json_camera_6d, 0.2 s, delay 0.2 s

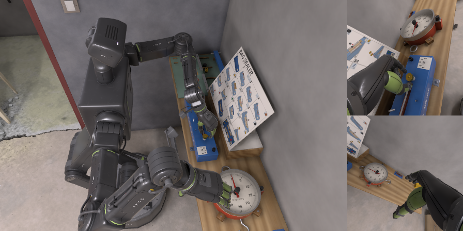R 80 211 684, -3 62 79, 100 -3 5, 96, tips 15 -12 123, 21 106 124, 4 106 125, -13 107 122, -28 104 102. L 155 89 1209, -2 61 79, -79 -49 36, 17, tips 15 -24 124, 15 -70 126, 7 -43 74, -10 -40 66, -21 -39 59. Base. Camera 1095, 3 -62 -79
{"right": {"position": [0.080, 0.211, 0.684], "rotation": [-0.052, -0.785, 0.617, 0.998, -0.025, 0.053], "gripper": 0.096, "thumb": [0.015, -0.012, 0.123], "index": [0.021, 0.106, 0.124], "middle": [0.004, 0.106, 0.125], "ring": [-0.013, 0.107, 0.122], "little": [-0.028, 0.104, 0.102]}, "left": {"position": [0.155, 0.089, 1.209], "rotation": [-0.608, 0.619, -0.496, -0.793, -0.489, 0.363], "gripper": 0.017, "thumb": [0.015, -0.024, 0.124], "index": [0.015, -0.070, 0.126], "middle": [0.007, -0.043, 0.074], "ring": [-0.010, -0.040, 0.066], "little": [-0.021, -0.039, 0.059]}, "base": [0.000, 0.000, 0.000]}

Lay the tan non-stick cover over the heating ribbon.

{"right": {"position": [0.080, 0.211, 0.684], "rotation": [-0.052, -0.785, 0.617, 0.998, -0.025, 0.052], "gripper": 0.096, "thumb": [0.015, -0.012, 0.123], "index": [0.021, 0.106, 0.124], "middle": [0.004, 0.106, 0.125], "ring": [-0.013, 0.107, 0.122], "little": [-0.028, 0.104, 0.102]}, "left": {"position": [0.155, 0.030, 1.221], "rotation": [-0.546, 0.679, -0.491, -0.838, -0.444, 0.319], "gripper": 0.018, "thumb": [0.015, -0.024, 0.124], "index": [0.015, -0.070, 0.125], "middle": [0.006, -0.043, 0.074], "ring": [-0.010, -0.040, 0.065], "little": [-0.021, -0.039, 0.059]}, "base": [0.000, 0.000, 0.000]}
